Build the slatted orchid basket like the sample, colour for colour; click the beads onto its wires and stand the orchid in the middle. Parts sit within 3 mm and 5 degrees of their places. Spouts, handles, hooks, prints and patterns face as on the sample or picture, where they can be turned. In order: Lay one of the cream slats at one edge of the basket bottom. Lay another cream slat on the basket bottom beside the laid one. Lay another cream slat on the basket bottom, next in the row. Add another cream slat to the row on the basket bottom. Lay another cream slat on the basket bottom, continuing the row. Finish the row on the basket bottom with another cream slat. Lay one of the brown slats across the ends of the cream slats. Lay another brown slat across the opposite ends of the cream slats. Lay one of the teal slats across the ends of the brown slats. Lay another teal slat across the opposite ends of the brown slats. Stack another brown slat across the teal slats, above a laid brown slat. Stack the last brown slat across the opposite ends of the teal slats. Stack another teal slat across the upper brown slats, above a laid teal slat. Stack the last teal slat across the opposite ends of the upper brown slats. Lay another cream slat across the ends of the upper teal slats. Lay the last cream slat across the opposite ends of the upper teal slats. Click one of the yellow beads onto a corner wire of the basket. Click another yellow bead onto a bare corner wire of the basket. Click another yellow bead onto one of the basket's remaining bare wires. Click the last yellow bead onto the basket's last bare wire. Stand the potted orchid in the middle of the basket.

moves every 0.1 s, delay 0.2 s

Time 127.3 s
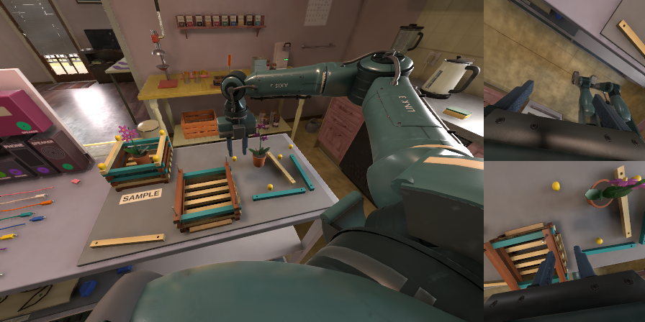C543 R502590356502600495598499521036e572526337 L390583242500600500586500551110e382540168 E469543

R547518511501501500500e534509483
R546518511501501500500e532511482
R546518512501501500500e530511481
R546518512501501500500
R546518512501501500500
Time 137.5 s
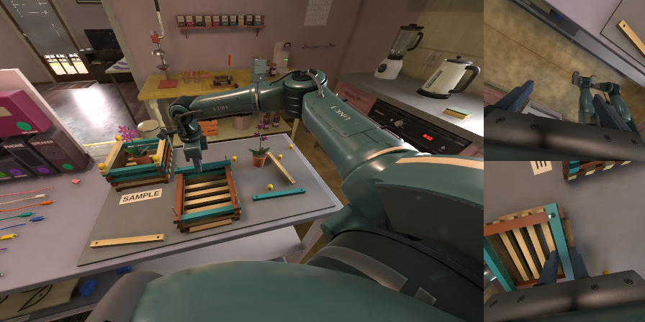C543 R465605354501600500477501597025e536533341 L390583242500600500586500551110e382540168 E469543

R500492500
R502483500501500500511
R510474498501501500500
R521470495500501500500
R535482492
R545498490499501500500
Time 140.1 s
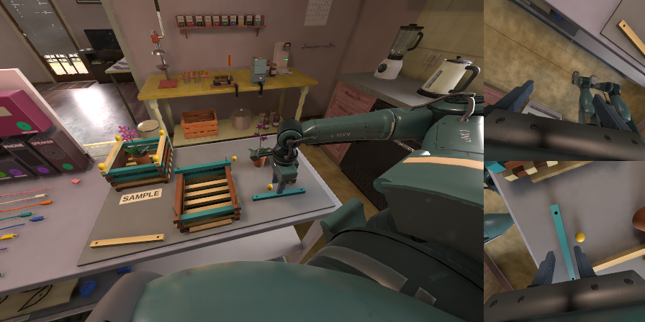C543 R534614337501600499483501598036e603538319 L390583242500600500586500551110e382540168 E469543

R500518500
R500514500e496500504
R500511500e497499504
R500510500e497500503
R500509500500500500465
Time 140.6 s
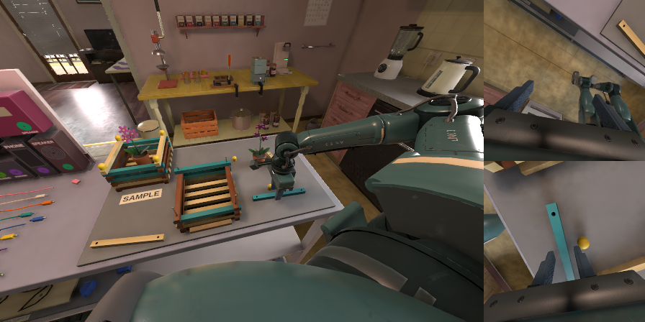C543 R534622337501600499483501598036e601540321 L390583242500600500586500551110e382540168 E469543

hold
R500502500
hold
hold
hold
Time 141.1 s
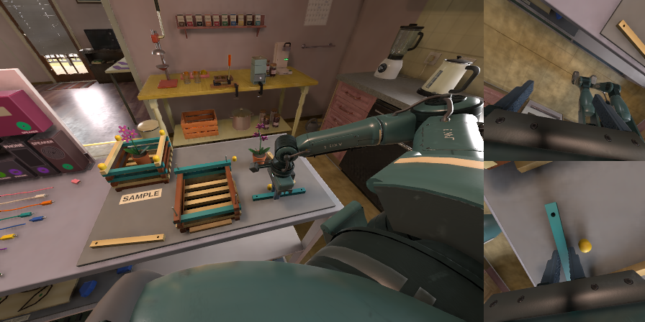C543 R534625337501600500483500598016e600540322 L390583242500600500586500551110e382540168 E469543

hold
hold
R500492500
R500483500
R499472500
R498462499
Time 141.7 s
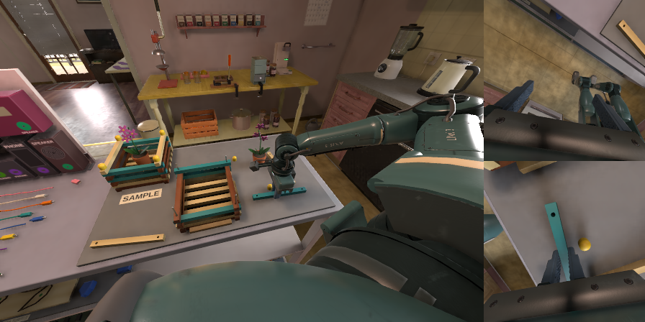C543 R534622337501600500483501599015e601539321 L390583242500600500586500551110e382540168 E469543

R493457497
R486456494
R476460490
R468467486500499500500e475482520
R462477483
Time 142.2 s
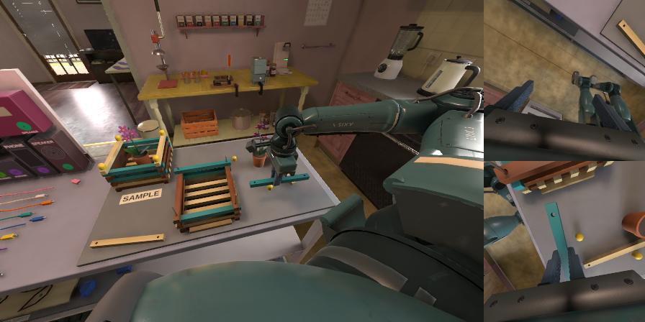C543 R529601335501600500483500599015e602536320 L390583242500600500586500551110e382540168 E469543

R458484482500499500500
R456490481499499500500
R455493481499499500500e451486522
R455494480500498500500e448484517
R455494481
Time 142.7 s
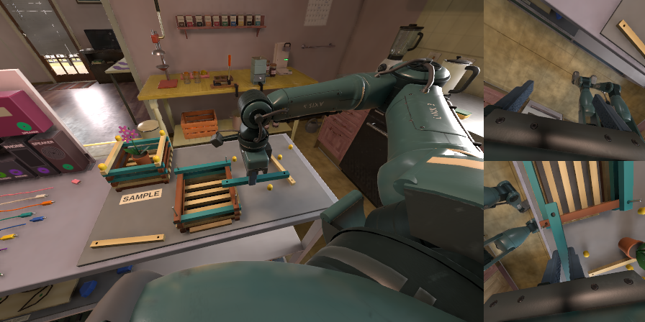C543 R510591327501600500481500598015e583528333 L390583242500600500586501551110e382540168 E469543

R455494480500499501500
R455494480
R458497482500499500500
R464501484500498500500
R477508490
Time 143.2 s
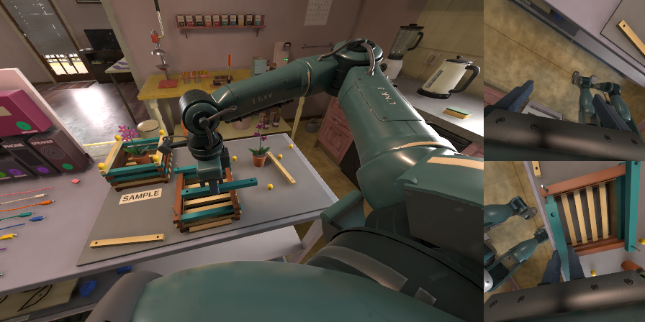C543 R483587316502600500479500598015e555521340 L390582242500600500586501551110e382540168 E469543

R490512496
R498509500
hold
hold
hold
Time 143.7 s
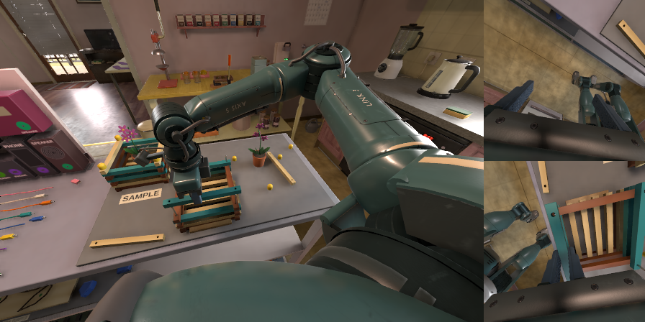C543 R474591312501600500478500597015e542522340 L390582242500600500586501551110e382540168 E469543

R500503500
R500507499
R500509499
R500507500
R500504500e499499500
Re501497500
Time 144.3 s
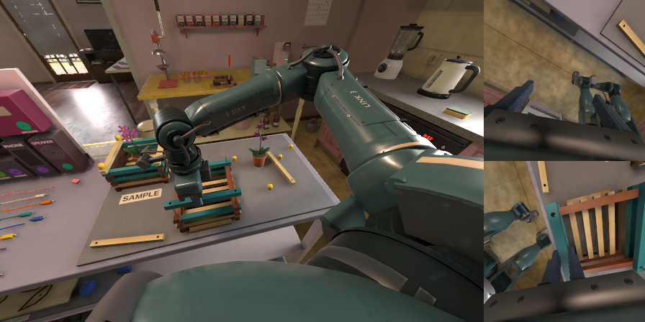C543 R474594312502600500478500597015e541523340 L390582242500600500586500551110e382540168 E469543

hold
hold
R500506500
R500512500
R500517500
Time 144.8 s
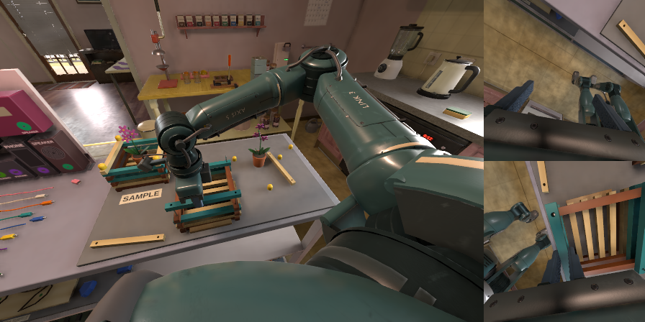C543 R474595312501600500477500597015e541524340 L390583242500600500586500551110e382540168 E469543

R500518501
R500516500
R500512500
hold
R500501500
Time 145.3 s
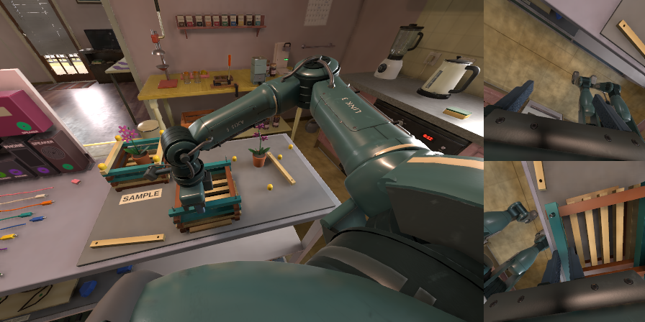C543 R474603312502600500478500597015e540528341 L390583242500600500586500551110e382540168 E469543

hold
hold
R500500500500500500510
hold
hold
hold
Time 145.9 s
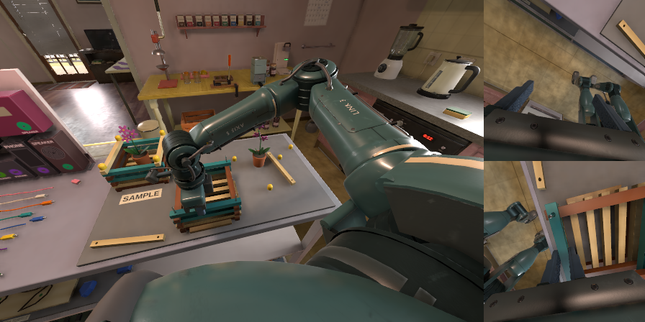C543 R474605312501600500477500597021e540529341 L390583242500600500586500551110e382540168 E469543

R500496500
R500488500
R492482498500501500511
R478479494500502500500
R465484491500502500500
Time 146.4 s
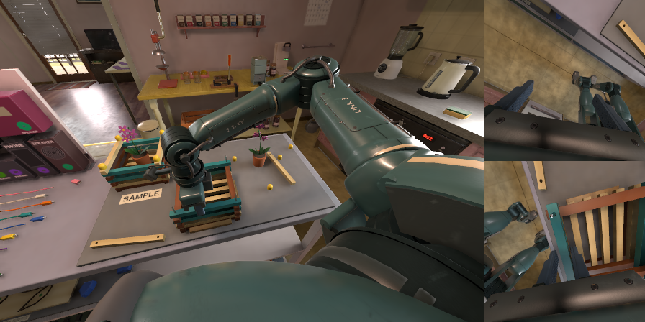C543 R474601312501600500478500597025e540528341 L390583242500600500586500551110e382540168 E469543

R456495489500503500500e457497489
R452504487500503500500e453502486
R450507487500503501500e453507483
R450507487500503501500e455508480
R450507487500504501500
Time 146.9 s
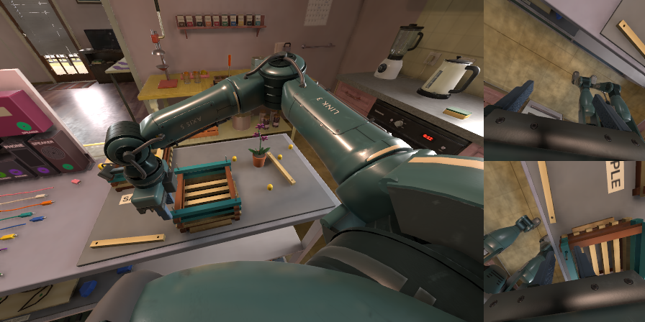C543 R455597308502600500482500598036e521525336 L390583242500600500586501551110e382540168 E469543

R450507487500504501500
R450507487500503501500
R454512489500502500500
R463522491500502500500
R476527495501502501500
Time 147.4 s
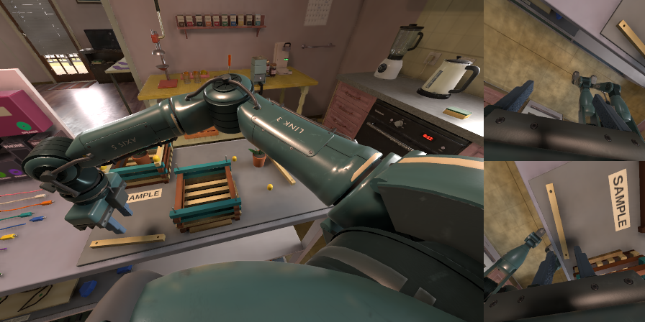C543 R428601301501600500488500599036e498531323 L390583242500600500586501551110e382540168 E469543

R489524499
R497516500
R499507500
hold
hold
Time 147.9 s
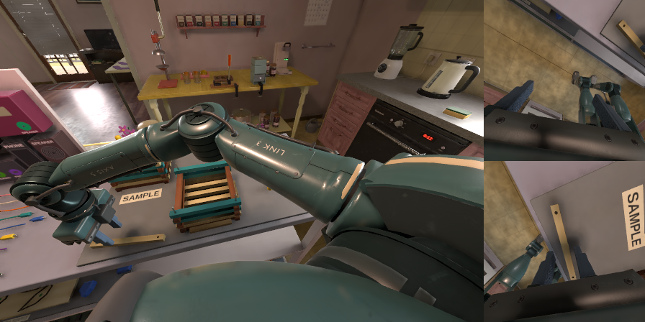C543 R416612298501600501491499600036e487540313 L390583242500600500586500551110e382540168 E469543

hold
R501506501
R501512500
R500517500
R499518500
R500517500
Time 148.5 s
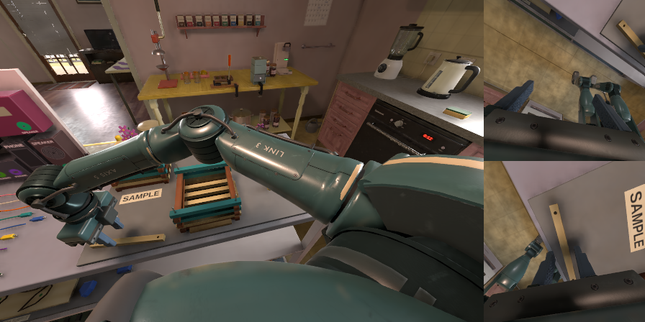C543 R417615298501600501491499600036e487541313 L390583242500600500586500551110e382540168 E469543

R500514500
R500512500
R500510500
R500506500
hold
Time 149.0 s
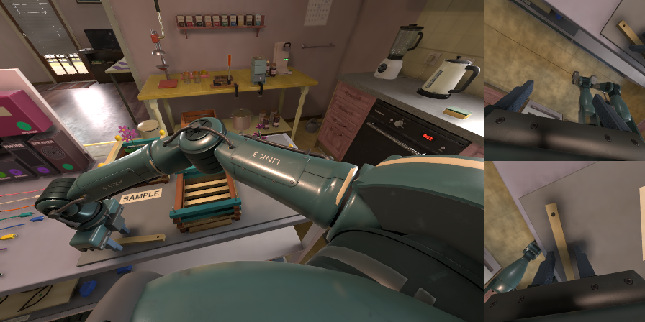C543 R416623298501600501491499600036e487546311 L390583242500600500586500551110e382540168 E469543

hold
R500500500500500500464
hold
hold
hold
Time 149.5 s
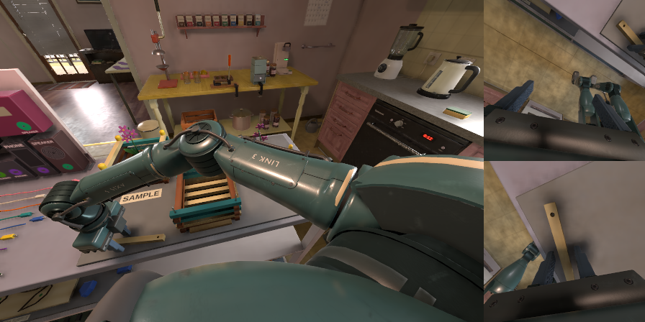C543 R416625298501600501491499600031e487547311 L390583242500600500586500551110e382540168 E469543

hold
hold
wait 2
R503494503500504500500
R507487507500508500500
R511479511499513500500
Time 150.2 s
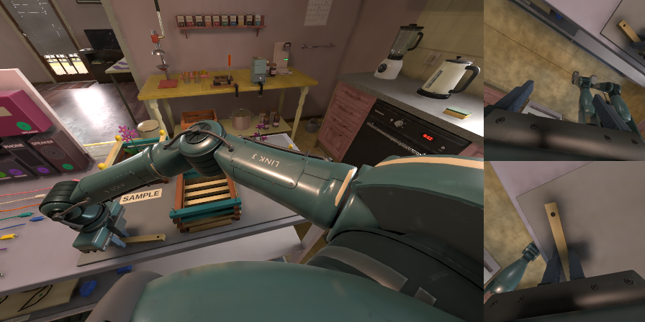C543 R416625298501600501491499600015e487547311 L390583242500600500586500551110e382540168 E469543

R514474514499517500500
R516472516500518500500
R516472516500518499500
R516473516500518499500
R515473515500518500500
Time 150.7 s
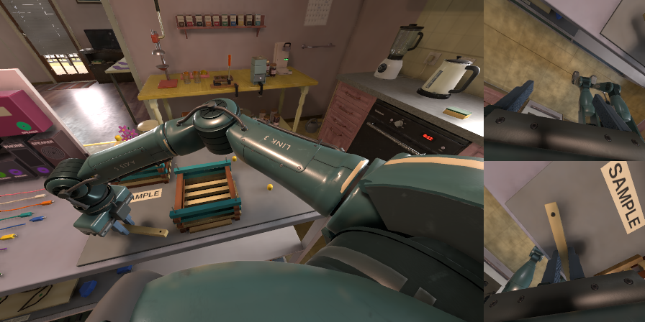C543 R422615303500600500513500599015e494539319 L390583242500600500586500551110e382540168 E469543

R515472515500518500500
R516472516500518499500
R515472515500518500500
R515472516500518500500
R516472516500518500500
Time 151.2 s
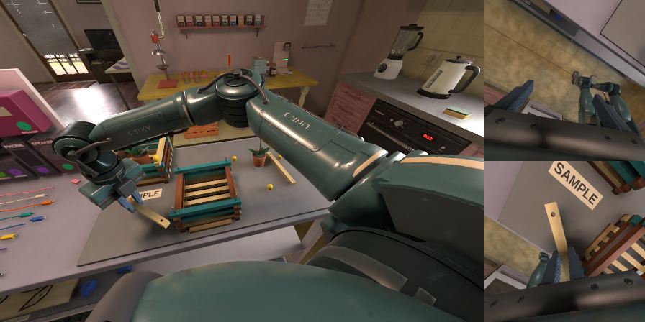C543 R431598313501600500549499587015e503529327 L390583242500600500586500551110e382540168 E469543

R516473515500518499500
R515472515500518499500
R515472516500518500500
R515474516499518500500
R515476516500518500500
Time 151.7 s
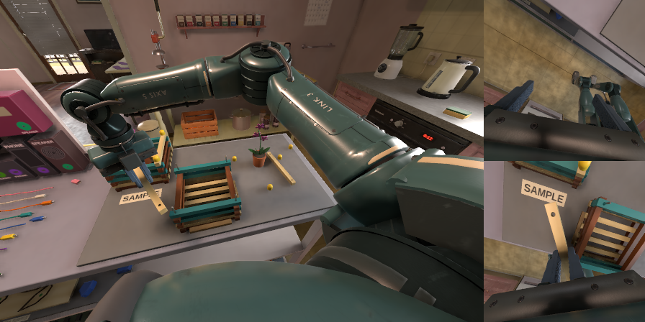C543 R439584320501600500573499568015e513520331 L390583242500600500586500551110e382540168 E469543

R515481515500518500500
R515489515500518500500
R514506514500516500500
R512523512500514499500e510504505
R507536508500509499500
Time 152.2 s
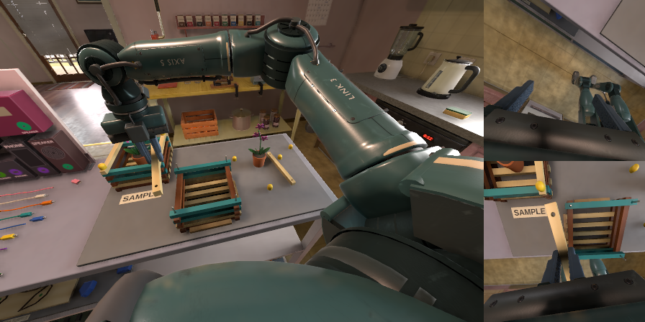C543 R448571330500600500593500536015e523514333 L390583242500600500586500551110e382540168 E469543

R503541503
R501535501
R500523500
R500511499
hold
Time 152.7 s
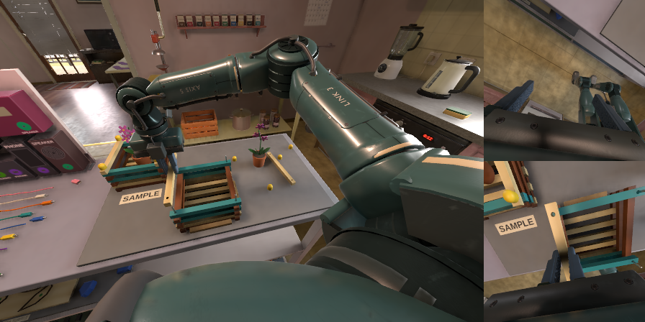C543 R452587333501600500597499522015e525520336 L390583242500600500586500551110e382540168 E469543

hold
hold
R500503501
R499507501
R499508500499501500500
R500507500
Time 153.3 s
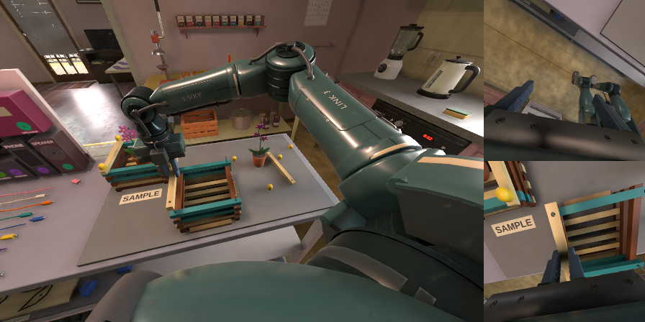C543 R452592333501600500597499523015e525522336 L390583242500600500586500551110e382540168 E469543

R500504500
hold
hold
hold
R500504500
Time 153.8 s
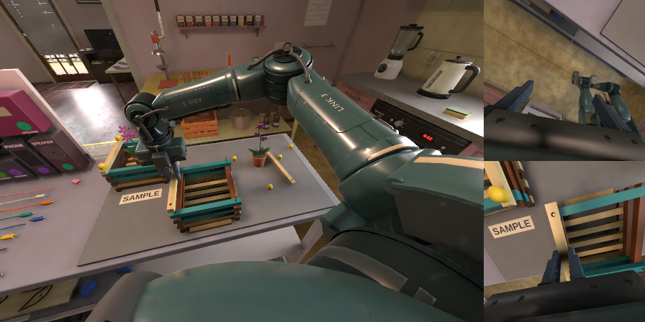C543 R452595333501600499598499522015e524523337 L390583242500600500586500551110e382540168 E469543

R500507500
R501509500
R500509500
R500509500
R500508500
R500505500
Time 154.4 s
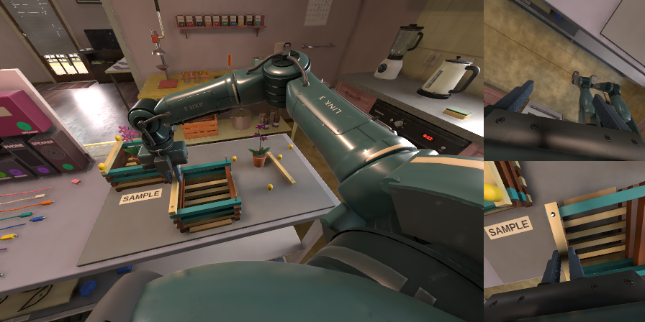C543 R452598333501600499598499522015e524525337 L390583242500600500586500551110e382540168 E469543

hold
hold
hold
R500500500500500500510
hold
hold
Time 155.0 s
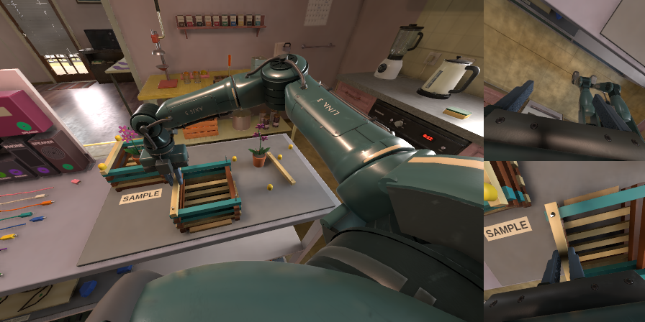C543 R452601333501600500598499522015e524526337 L390583242500600500586500551110e382540168 E469543

hold
R500499500
R501492500
R503485501500499501511
R513480506
R524479513500499501500
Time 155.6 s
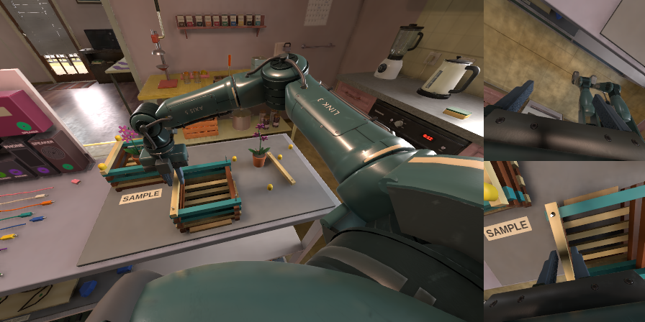C543 R452600333501600500598499522025e524526337 L390583242500600500586500551110e382540168 E469543

R535489518500498501500
R542500521499498501500
R545505522499498501500
R545506522500497502500
R545506522500497502500e547503499
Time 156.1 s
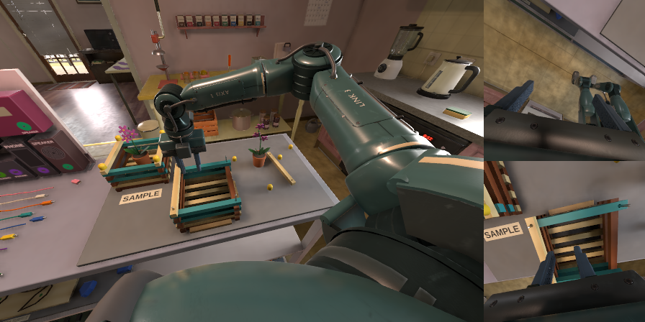C543 R464592339499600499597501524036e541522340 L390583242500600500586500551110e382540168 E469543

R545506522499498501500
R545505522499498501500
R545505522499498501500
R545505522500498502500
R545506523500498502500
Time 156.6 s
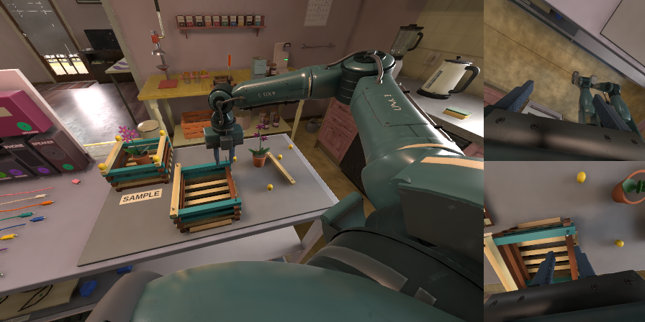C543 R491596352495600498596505529036e566526339 L390583242500600500586500551110e382540168 E469543

R545506523499497501500
R545506522499497501500
R544505521500498501500e528505485
R544505522500498501500e525504485
R543506522499498502500e522506486
